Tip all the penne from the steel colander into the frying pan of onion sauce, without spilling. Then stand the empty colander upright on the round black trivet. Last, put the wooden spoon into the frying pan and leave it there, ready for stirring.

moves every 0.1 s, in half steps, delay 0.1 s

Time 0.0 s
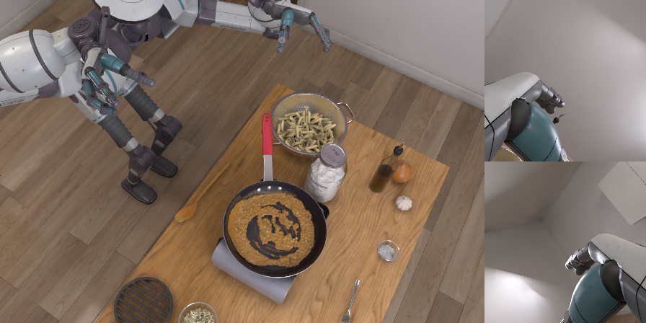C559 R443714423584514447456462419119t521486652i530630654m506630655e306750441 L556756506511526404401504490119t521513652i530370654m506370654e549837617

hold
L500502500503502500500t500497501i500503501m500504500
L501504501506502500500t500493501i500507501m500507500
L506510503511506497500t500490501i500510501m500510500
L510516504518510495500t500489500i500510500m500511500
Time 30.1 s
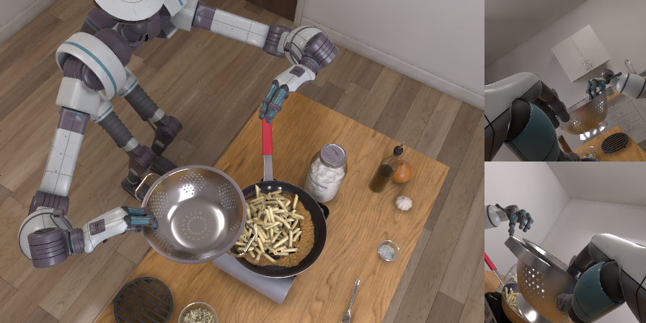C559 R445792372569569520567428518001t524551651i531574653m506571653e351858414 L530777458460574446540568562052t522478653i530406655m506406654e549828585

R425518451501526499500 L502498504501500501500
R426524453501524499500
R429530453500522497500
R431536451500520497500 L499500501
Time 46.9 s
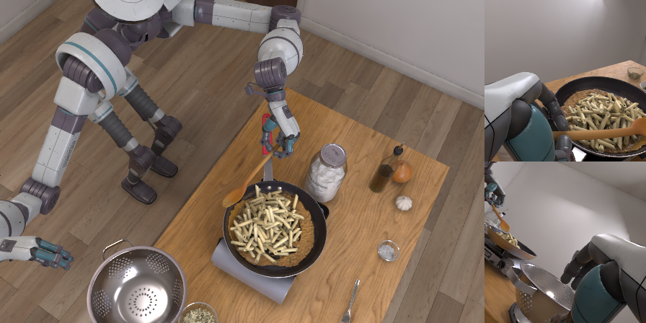C559 R383823358567573486572431491052t521522653i530594655m506594654e330882439 L538810442474588460423506564001t524459634i528431636m509444579e551808587

L542496487e498500493
L521500492
L508500497
hold
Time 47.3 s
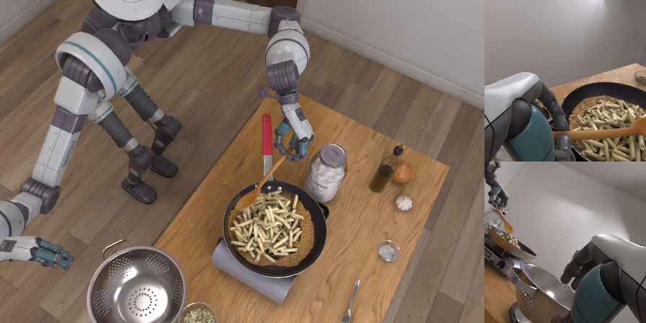C559 R383823358567573486572431491052t521522653i530594655m506594654e330882439 L546809440476588460423508564001t524459634i528431636m509444579e551808586

hold
L499504501497500500500t502493497i500507496
L499512501493500499500t502495497i500505497
L500526500490500496500
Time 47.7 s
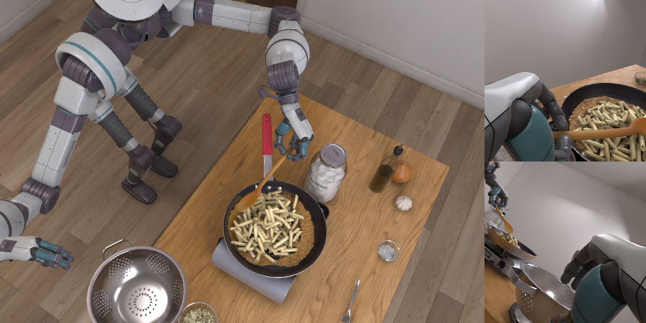C559 R383823358567573486572431491052t521522653i530594655m506594654e330882439 L546810440476588458423509563001t524459634i527431636m509444579e551808586

L501536501486498495500
L500542500483498495500e502546530
L501546501483498495500e501548531
L500542500483494495500e498548523
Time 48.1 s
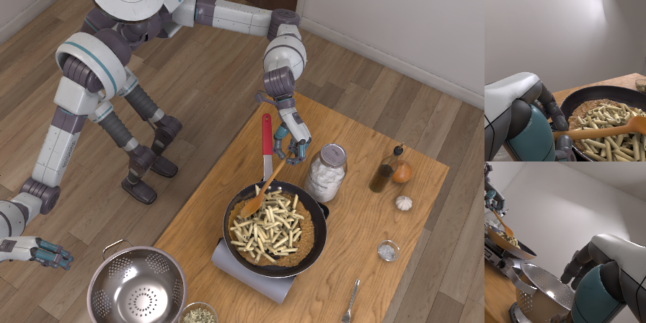C559 R383823358567573486572431491052t521522653i530594655m506594654e330882439 L546817439480584449423519561002t525459633i527431636m509444579e551816591

L499534499486486495500e496542513
L497528500491478497500
L497518500497472500500t501493498i501506497
L497510497500466500500
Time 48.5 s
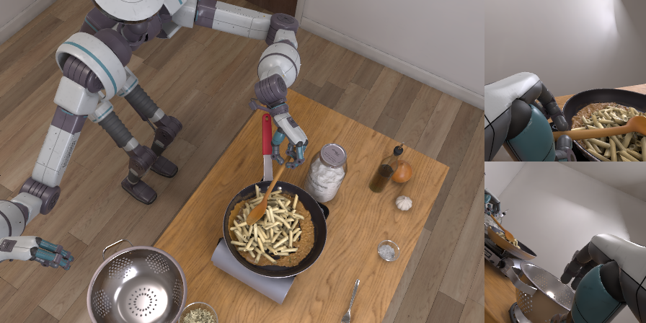C559 R383823358567573486572431491052t521522653i530594655m506594654e330882439 L546824439489580441417525550002t525459633i527431636m509444579e551824594

L496506496501464499500t502492497i501507496
L494502495501464499500e493492452
L497500494503464500500e491484445
L500496494504464498500
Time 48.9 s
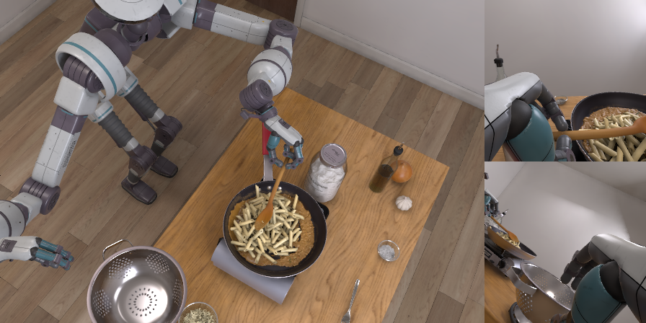C559 R383823358567573486572431491052t521522653i530594655m506594654e330882439 L546824439504580440408526528001t524459634i527431636m509444579e549826586

L500494494506464500500
L504492496506464500500
L507492498507468498500
L506494500506476497500e492476462
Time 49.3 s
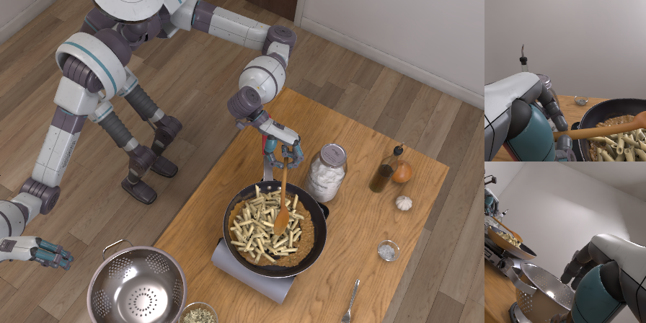C559 R383823358567573486572431491052t521522653i530594655m506594654e330882439 L548823438518581444403525505001t525459634i527431636m509444579e547823575

L504496501504486498500
L503498503503492500500
L501498501t501493497i501506496
Lt501495498i501505497
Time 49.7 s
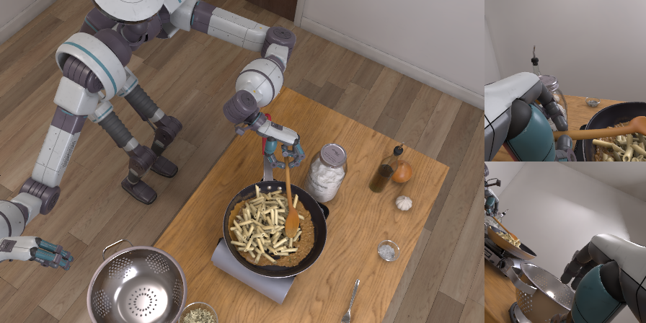C559 R383823358567573486572431491052t521522653i530594655m506594654e330882439 L549823439524582449403526497001t525459634i527431636m509444579e546820570

hold
hold
L503490503500502503500
L506480508497504506500
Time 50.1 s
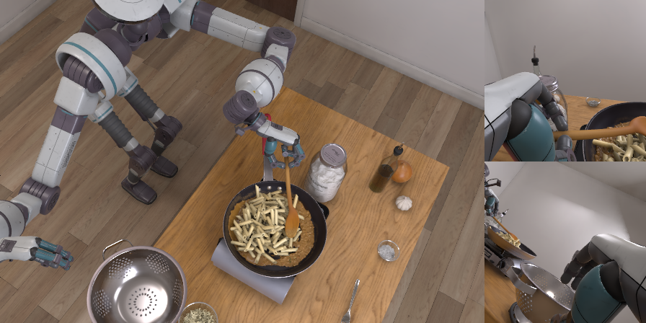C559 R383823358567573486572431491052t521522653i530594655m506594654e330882439 L549823438524583449403526497001t525459634i527431636m509444579e546820569

L510466515496510510500
L511458521495514514500
L512460525496520513500
L509474525497526509500e514500555
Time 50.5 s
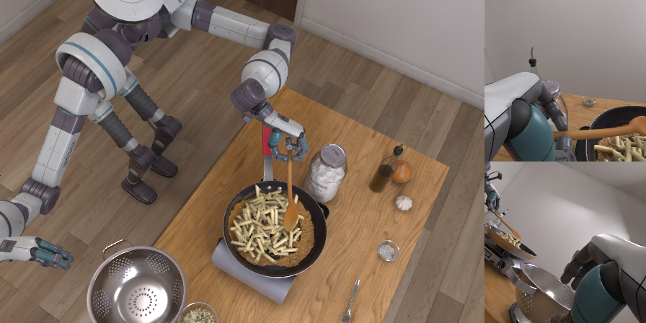C559 R383823358567572486572431491052t521522653i530594655m506594654e330882439 L550815441513583445402518504001t525459634i527431636m509444579e547819574

L506490525499532504500t501494497i501506497e515504563
L504498525499536501500t501493497e512512563
L502502524499536501500t501492496i501507496e510518565
L502504524499536501500e507516559
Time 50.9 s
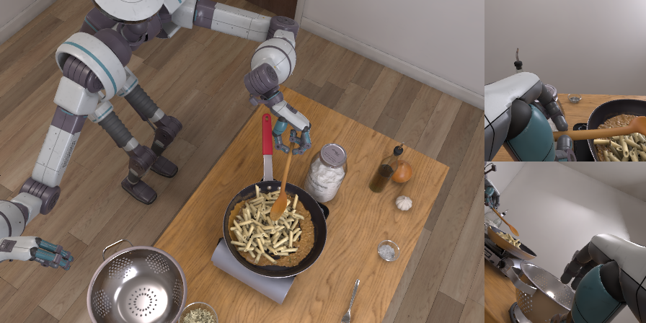C559 R383823358567572486572431491052t521522653i530594655m506594654e330882439 L551813446498583444405516526001t525459634i527431636m509444579e550820585

L501508520500534500500e506514552
L499514516501528499500
L496524507506518497500
L493530499507506496500t502493497i501506497
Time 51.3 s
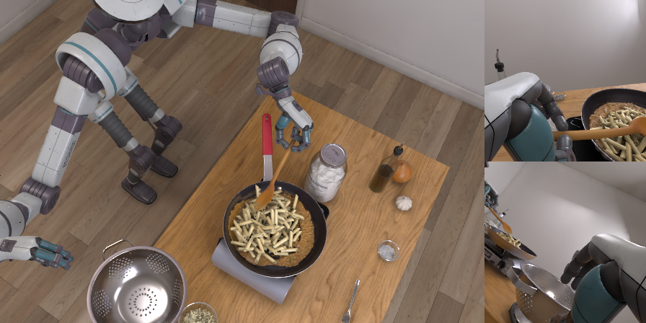C559 R383823358567572486572431491052t521522653i530594655m506594654e330882439 L550816450487584447413516547001t524459634i527431636m509444579e551823596

L490528490507492496500t502494497
L491522483506480497500i501505497
L495512476503474500500
L498508470501474501500t501493497i501506496
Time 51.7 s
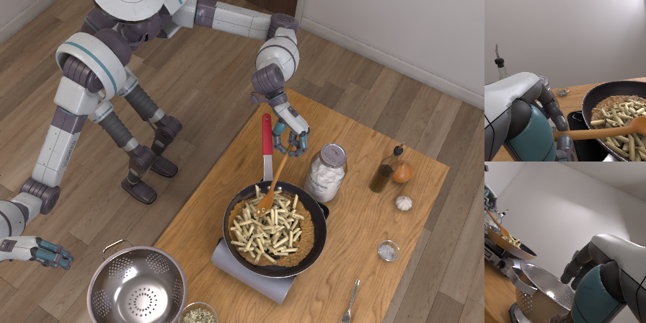C559 R383823358567573486572431491052t521522653i530594655m506594654e330882439 L549821448493586450410516540001t525459634i527431636m509444579e551823593

L498504465501476499500i501507496
L497502462501478499500t501492497e490482441
L497500462500474500500e488482440
L499500463500472500500t502493497i501506497e485484437
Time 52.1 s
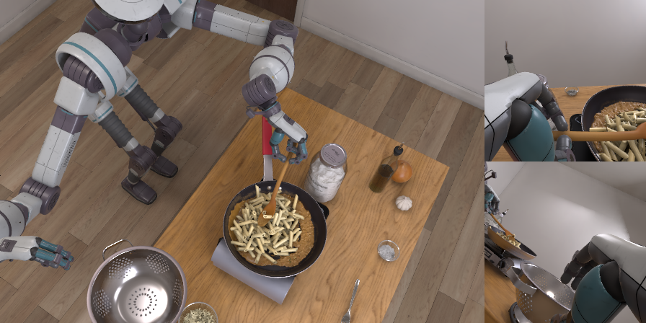C559 R383823358567573486572431491052t521522653i530594655m506594654e330882439 L549822441501586450404515524001t524459634i527431636m509444579e549821581

L500502465500470500500t503493497i501507497
L502500469500472500500i501507496
L502500477501478499500
L502500486501486499500i501506496
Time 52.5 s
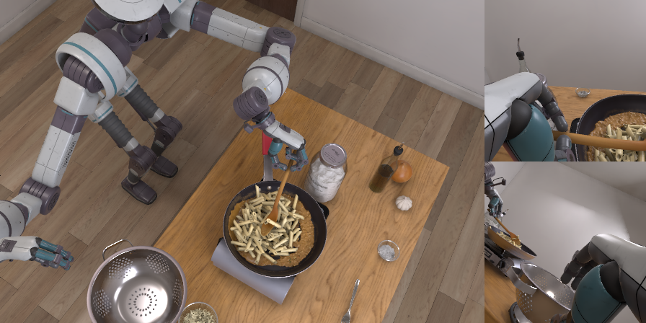C559 R383823358567573486572431491052t521522653i530594655m506594654e330882439 L549822434511586451401515505001t524459633i527431636m509444579e545819569

L503500494500492500500t502494498i501506497
L501500499499496499500t502495498i501505497
Lt503496498i501504497
Lt502495498i501505497
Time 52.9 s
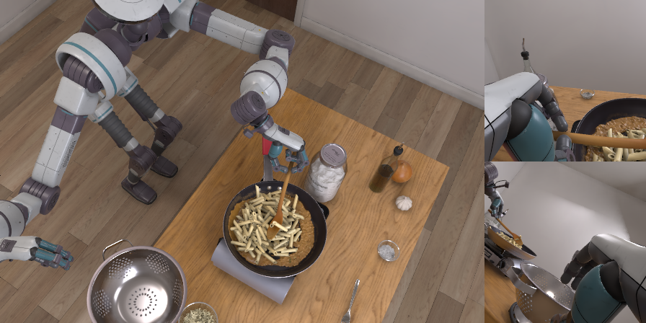C559 R383823358567573486572431491052t521522653i530594655m506594654e330882439 L550821433514586451401516500001t524459633i527431636m509444579e544818565

Li501506497
hold
Lt502496499i501504498
L500500500m500501501
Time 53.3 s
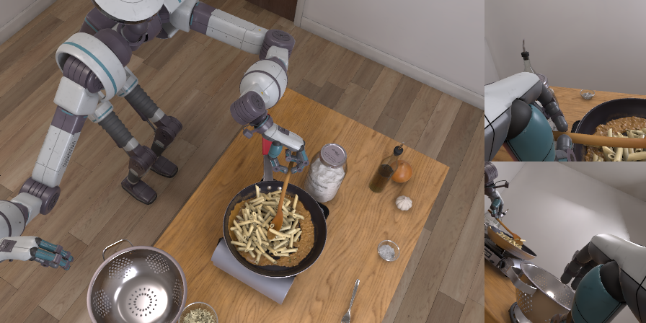C559 R383823358567573486572431491052t521522653i530594655m506594654e330882439 L550822433514586451401516500001t524459633i527431636m509444579e544818565

Lt501497499m500501502
hold
hold
hold
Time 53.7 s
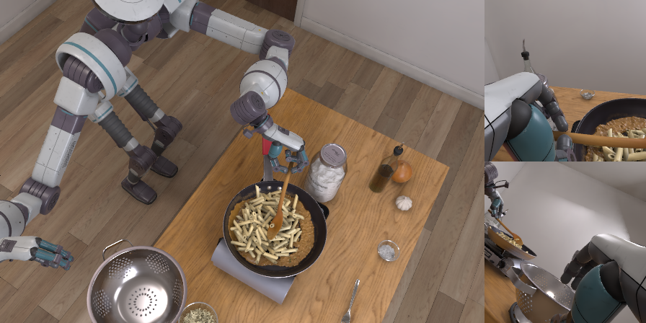C559 R383823358567573486572431491052t521522653i530594655m506594654e330882439 L550822433514586451401516500001t525459633i528431636m509445581e544818565

hold
hold
hold
hold
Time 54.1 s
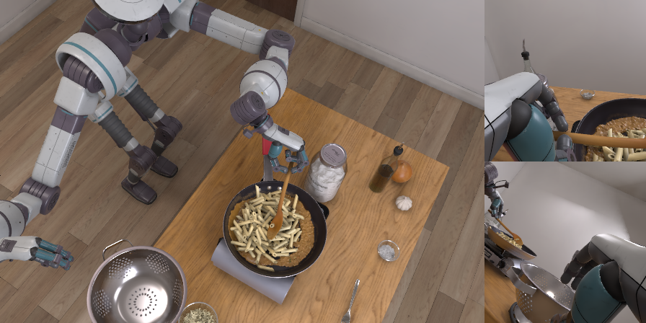C559 R383823358567573486572431491052t521522653i530594655m506594654e330882439 L550822433514586451401516500001t525459633i528431636m509445581e544818565

hold
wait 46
L499498499
L498494496
L496486493
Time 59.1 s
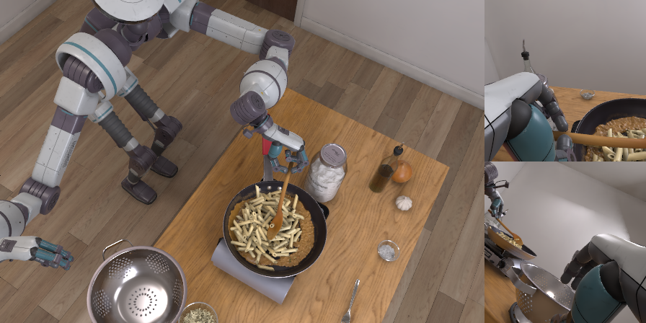C559 R383823358567573486572431491052t521522653i530594655m506594654e330882439 L550821433514586451401516500001t525459633i528431636m509445581e544818564

L494480489
L491478486
L491478486e495478485
L493478490500498500500
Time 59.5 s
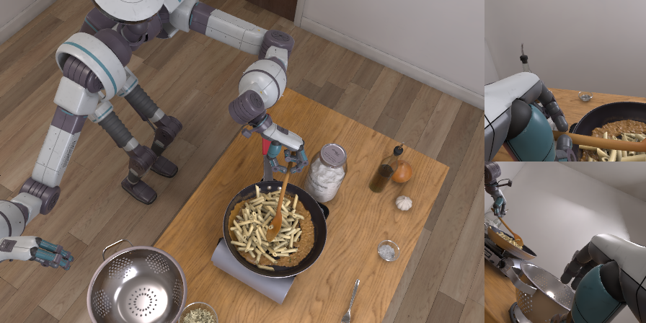C559 R383823358567573486572431491052t521522653i530594655m506594654e330882439 L548817430514586451401516500001t525459633i528431636m509445581e543815561

L496478496500496500500i501505497
L499484507500490500500t501496498i501506496
L502488516500484500500t501495498m500500499
L502490521500482500500e498484496
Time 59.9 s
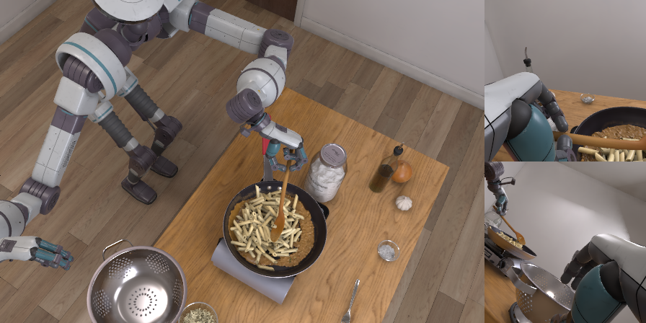C559 R383823358567573486572431491052t521522653i530594655m506594654e330882439 L548813431517586453401516493001t525459634i528432636m509445580e542812559

L502492521500482500500m500500498e501472501
L502494518500486500500e503470506
L502498513500490500500e503474506
hold
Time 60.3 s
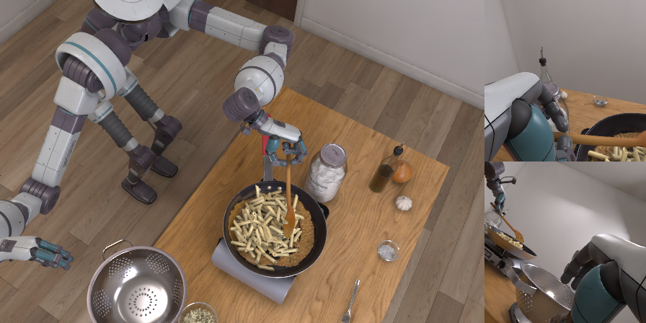C559 R383823358567572486572431491052t521522653i530594655m506594654e330882439 L548812435521586454403516484001t525460634i528432635m509445579e542808559

hold
hold
hold
hold
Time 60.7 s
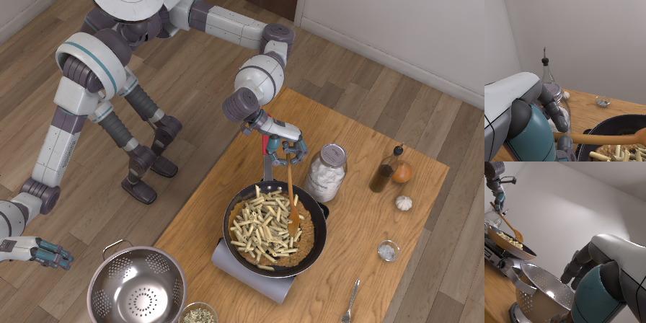C559 R383823358567573486572431491052t521522653i530594655m506594654e330882439 L549812435522586454403516483001t525460634i528432635m509445578e542806560

hold
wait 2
L502502504501498501500e502492504
L502506510501496501500e503484508
L503510517499492501500e506478514
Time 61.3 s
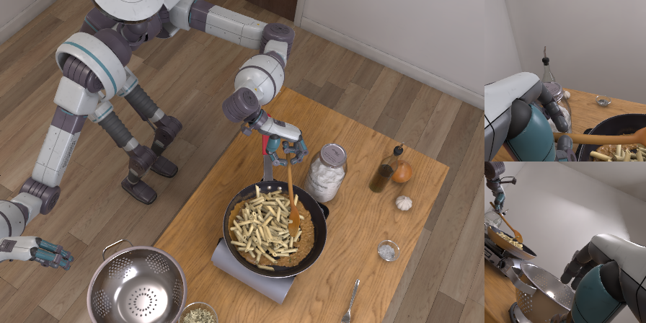C559 R383823358567573486572431491052t521522653i530594655m506594654e330882439 L549813436522587455403515482001t525460634i528432635m509445578e543806560

L504516523497488503500e506490514
L505518524499488504500i501504498m500499500
L504520523499488504500
L503522517
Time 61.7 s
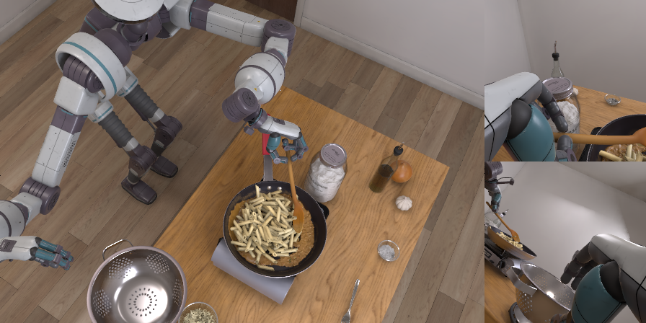C559 R383823358567572486572431491052t521522653i530594655m506594654e330882439 L550816440524586456404513474001t525459634i528432635m509444578e544804562

L502520513499496501500t501493497i501505498
L500520508499498501500
L499520507
L500520506
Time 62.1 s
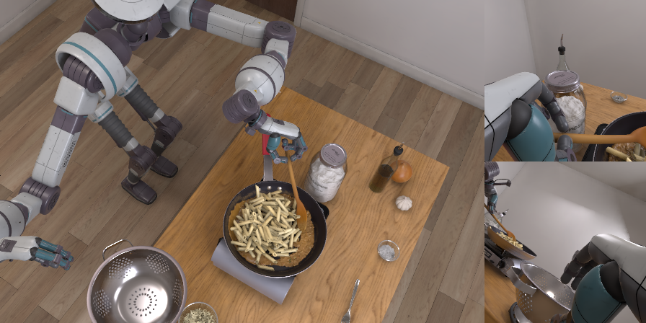C559 R383823358567573486572431491052t521522653i530594655m506594654e330882439 L550820443524586455405512471001t525459634i528433635m509444578e544807564

L500518506499500499500
L499518504e503506508
L497518506497500500500
L499518504t501495498i500503499
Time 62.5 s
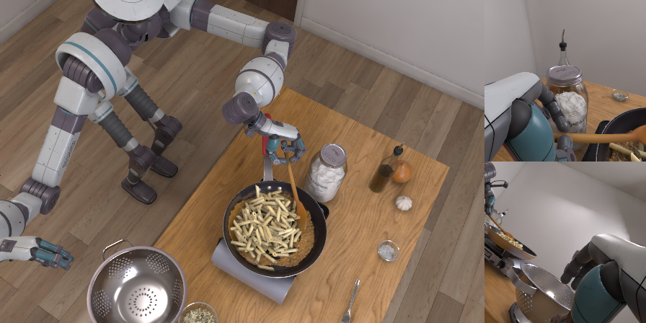C559 R383823358567573486572431491052t521522653i530594655m506594654e330882439 L550824444525586455405512471000t525459634i528433635m509444578e545810566

L500516506m500501502
L500512503
L500506503m500501502
hold
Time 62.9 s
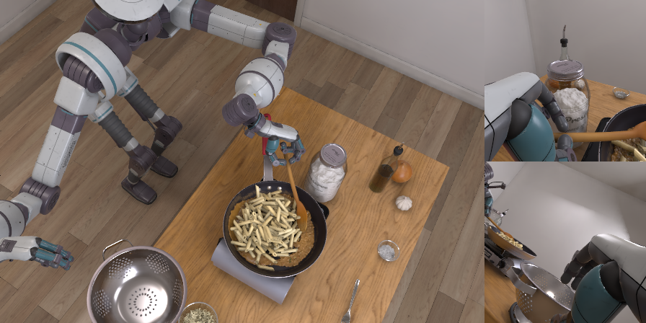C559 R383823358567573486572431491052t521522653i530594655m506594654e330882439 L550827445524585454405512471000t525459634i528432636m509445580e545812567

hold
L500500500
hold
hold
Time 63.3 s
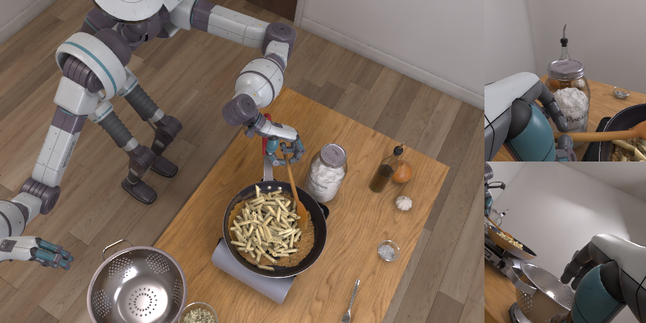C559 R383823358567573486572431491052t521522653i530594655m506594654e330882439 L550827445524585454405512471000t525459634i528432636m509445581e545812567

hold
hold
hold
hold
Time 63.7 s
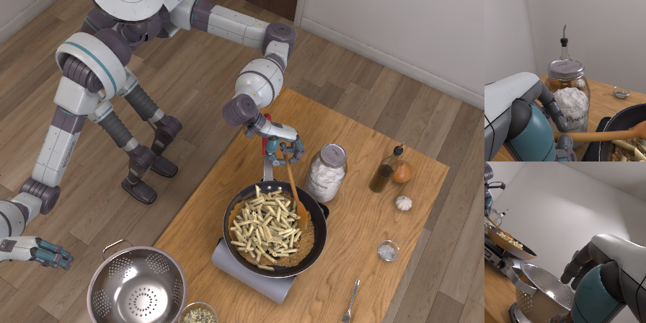C559 R383823358567573486572431491052t521522653i530594655m506594654e330882439 L550827445524585454405512471000t525459634i528432636m509445581e545812567

hold
hold
hold
hold
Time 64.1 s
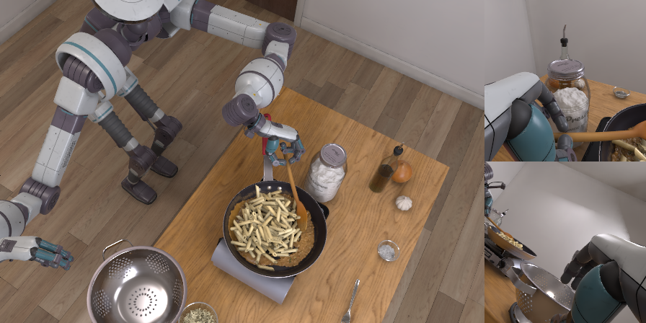C559 R383823358567573486572431491052t521522653i530594655m506594654e330882439 L550827445524585454405512471000t525459634i528432636m509445581e545812567

hold
hold
hold
Lt500497499i500502499m500500501
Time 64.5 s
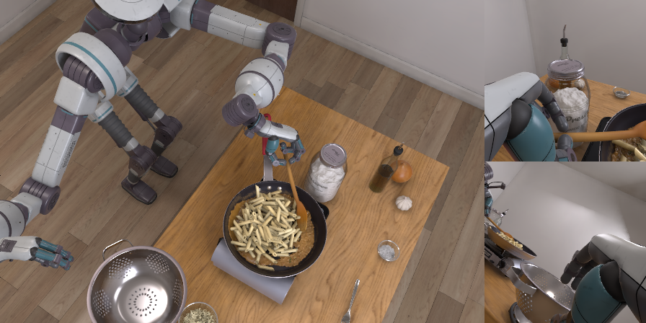C559 R383823358567573486572431491052t521522653i530594655m506594654e330882439 L550827445524585454405512471000t525459634i528432636m509445581e545812567

Lt500499500i500501500m500500501
Lt500501500i500499500m500500499
Lm500500499
Lt500502500i500498500
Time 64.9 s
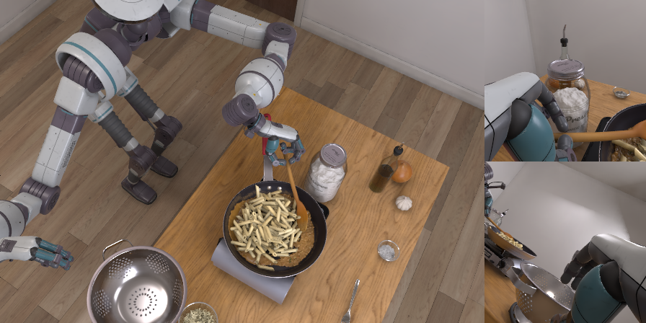C559 R383823358567573486572431491052t521522653i530594655m506594654e330882439 L550827445524585454405512471000t525459634i528432636m509445581e545812567

Lt500503500i500495500m500501504
Lt500505499i499491499m500500507
Lt499508501i498489499m500501509
Lt499509501i498489499m500500507
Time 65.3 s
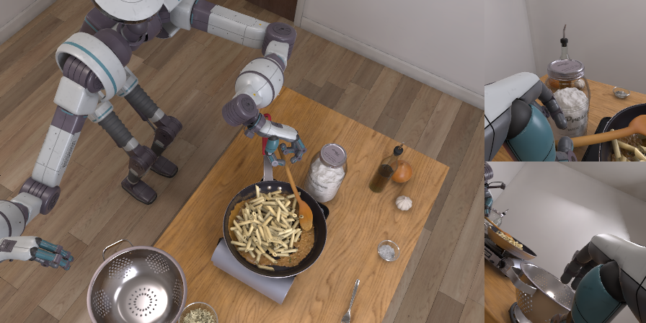C559 R383823358567573486572431491052t521522653i530594655m506594654e330882439 L550827445524585454405512471008t525463634i527425635m509446586e545812567

Lt499510501i498489500m500500505
Lt500507499i499492500
hold
Lt500500499m500500501
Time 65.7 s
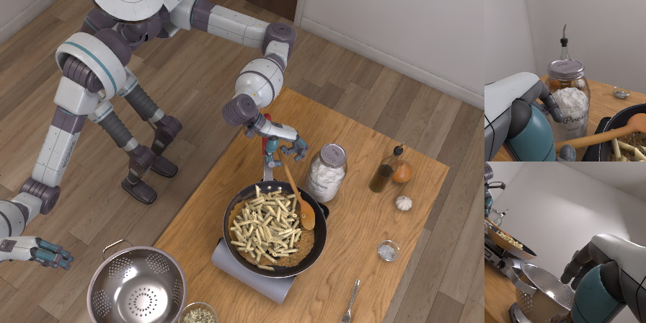C559 R383823358567573486572431491052t521522653i530594655m506594654e330882439 L550827445524585454405512471025t524474634i525412635m509446592e545812567

hold
hold
Lt500499500
hold
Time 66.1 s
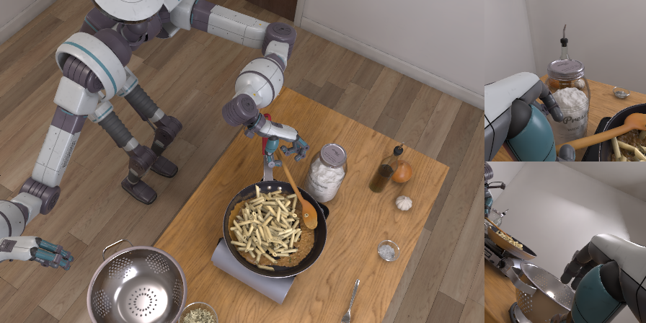C559 R383823358567573486572431491052t521522653i530594655m506594654e330882439 L550827445524585454405512471024t524473633i525411635m509446593e545812567

hold
hold
hold
hold
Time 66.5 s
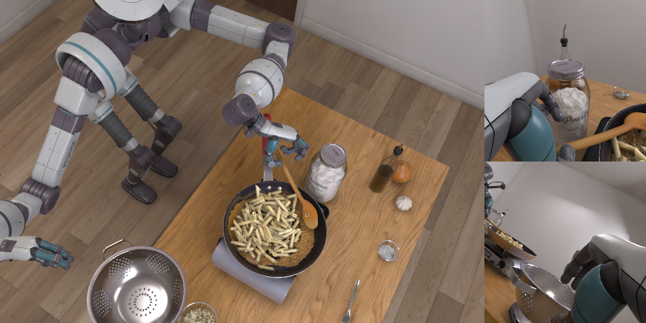C559 R383823358567573486572431491052t521522653i530594655m506594654e330882439 L550827445524585454405512471024t524473634i525411635m509446593e545812567

hold
hold
L500494500
L500486500
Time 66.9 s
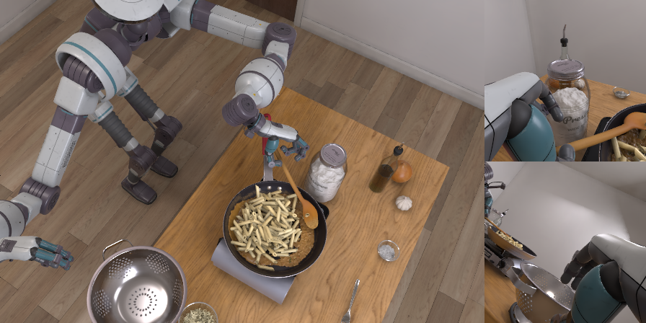C559 R383823358567573486572431491052t521522653i530594655m506594654e330882439 L550827445524585454405512471024t524473634i525411635m509446593e545812567

L500472500
L499460504e500474497
L496448510e503466506
L492440520e506446517
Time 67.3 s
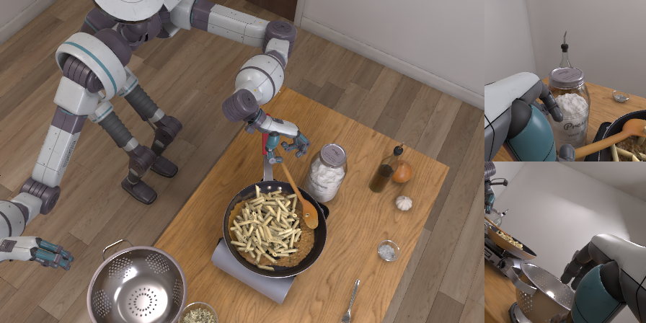C559 R383823358567573486572431491052t521522653i530594655m506594654e330882439 L550821445524586454405512471024t524473634i525411635m509446593e545809567

L487434534e510420534
L483430550e510400551
Re500502500 L479430560e505384559
L478430562e498378567
